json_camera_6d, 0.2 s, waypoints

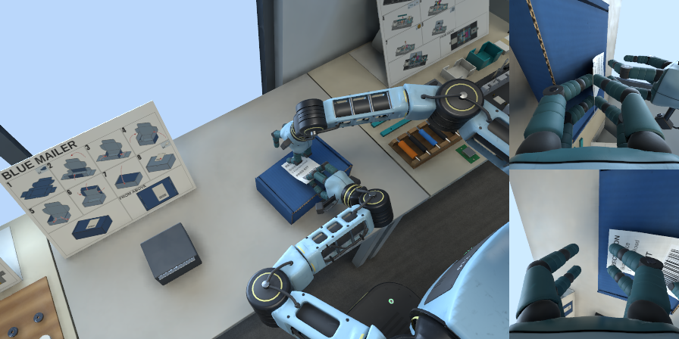R 97 -60 1036, -15 27 95, 62 78 -12, 40, tips 19 -28 131, 19 28 131, -19 29 131, -19 -28 131. L 168 17 993, -48 -32 82, -35 -78 -51, 0, tips 18 4 131, 19 -7 130, -19 -4 131, -19 7 130. Base. Camera 1752, -6 -52 -85
{"right": {"position": [0.097, -0.060, 1.036], "rotation": [0.772, -0.568, 0.286, 0.617, 0.778, -0.120], "gripper": 0.040, "thumb": [0.019, -0.028, 0.131], "index": [0.019, 0.028, 0.131], "middle": [-0.019, 0.029, 0.131], "ring": [-0.019, -0.028, 0.131]}, "left": {"position": [0.168, 0.017, 0.993], "rotation": [-0.804, 0.531, -0.268, -0.348, -0.785, -0.513], "gripper": 0.000, "thumb": [0.018, 0.004, 0.131], "index": [0.019, -0.007, 0.130], "middle": [-0.019, -0.004, 0.131], "ring": [-0.019, 0.007, 0.130]}, "base": [0.000, 0.000, 0.000]}

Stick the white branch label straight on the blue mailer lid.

{"right": {"position": [0.098, -0.048, 1.056], "rotation": [0.772, -0.568, 0.286, 0.617, 0.778, -0.120], "gripper": 0.040, "thumb": [0.019, -0.028, 0.131], "index": [0.019, 0.029, 0.131], "middle": [-0.019, 0.029, 0.131], "ring": [-0.019, -0.028, 0.131]}, "left": {"position": [0.168, 0.017, 0.993], "rotation": [-0.802, 0.533, -0.269, -0.349, -0.784, -0.513], "gripper": 0.000, "thumb": [0.018, -0.008, 0.124], "index": [0.019, 0.011, 0.120], "middle": [-0.019, 0.015, 0.120], "ring": [-0.019, -0.010, 0.122]}, "base": [0.000, 0.000, 0.000]}
